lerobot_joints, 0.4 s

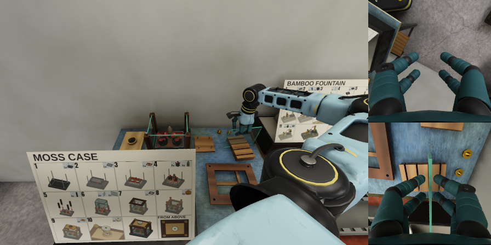R joints 74 107 -92 101 91 -72 26, 307 -564 138, 0 0 -100, 86 -52 0, 13, tips 18 -15 131, 19 14 131, -19 15 131, -19 -15 131. L joints 126 76 -125 103 -82 88 109, 443 392 252, 1 0 -100, 10 100 0, 36, tips 19 26 131, 19 -26 131, -19 -26 131, -19 26 131. Torso joints 749. Base. Head -39 44. Camera 116 -52 653, 56 -45 -70, -62 -78 0
{"right_j1.pos": 74.2, "right_j2.pos": 106.8, "right_j3.pos": -91.9, "right_j4.pos": 101.3, "right_j5.pos": 91.0, "right_j6.pos": -72.3, "right_j7.pos": 25.6, "right_grip.pos": 12, "right_thumb_x.pos": 18.3, "right_thumb_y.pos": -14.8, "right_thumb_z.pos": 131.2, "right_index_x.pos": 18.6, "right_index_y.pos": 14.3, "right_index_z.pos": 131.2, "right_middle_x.pos": -18.6, "right_middle_y.pos": 14.5, "right_middle_z.pos": 131.0, "right_ring_x.pos": -18.6, "right_ring_y.pos": -14.8, "right_ring_z.pos": 130.9, "left_j1.pos": 126.3, "left_j2.pos": 75.5, "left_j3.pos": -125.1, "left_j4.pos": 103.2, "left_j5.pos": -81.7, "left_j6.pos": 88.0, "left_j7.pos": 109.3, "left_grip.pos": 32, "left_thumb_x.pos": 18.8, "left_thumb_y.pos": 25.6, "left_thumb_z.pos": 131.2, "left_index_x.pos": 18.6, "left_index_y.pos": -26.2, "left_index_z.pos": 131.0, "left_middle_x.pos": -18.6, "left_middle_y.pos": -26.1, "left_middle_z.pos": 131.3, "left_ring_x.pos": -18.6, "left_ring_y.pos": 25.7, "left_ring_z.pos": 131.0, "t1.pos": 749.0, "forward.pos": 0.0, "left.pos": 0.0, "turn_left.pos": 0.0, "pan.pos": -38.7, "tilt.pos": 44.1}

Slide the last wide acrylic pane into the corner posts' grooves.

{"right_j1.pos": 74.2, "right_j2.pos": 106.6, "right_j3.pos": -91.9, "right_j4.pos": 101.4, "right_j5.pos": 91.0, "right_j6.pos": -72.4, "right_j7.pos": 25.8, "right_grip.pos": 11, "right_thumb_x.pos": 18.3, "right_thumb_y.pos": -14.9, "right_thumb_z.pos": 131.1, "right_index_x.pos": 18.6, "right_index_y.pos": 14.4, "right_index_z.pos": 131.1, "right_middle_x.pos": -18.6, "right_middle_y.pos": 15.0, "right_middle_z.pos": 131.0, "right_ring_x.pos": -18.6, "right_ring_y.pos": -14.9, "right_ring_z.pos": 130.8, "left_j1.pos": 126.3, "left_j2.pos": 75.5, "left_j3.pos": -125.1, "left_j4.pos": 103.2, "left_j5.pos": -81.7, "left_j6.pos": 88.0, "left_j7.pos": 109.3, "left_grip.pos": 32, "left_thumb_x.pos": 18.8, "left_thumb_y.pos": 25.6, "left_thumb_z.pos": 131.1, "left_index_x.pos": 18.6, "left_index_y.pos": -25.8, "left_index_z.pos": 130.9, "left_middle_x.pos": -18.6, "left_middle_y.pos": -25.9, "left_middle_z.pos": 131.2, "left_ring_x.pos": -18.6, "left_ring_y.pos": 25.3, "left_ring_z.pos": 130.9, "t1.pos": 749.0, "forward.pos": 0.0, "left.pos": 0.0, "turn_left.pos": 0.0, "pan.pos": -38.6, "tilt.pos": 44.1}
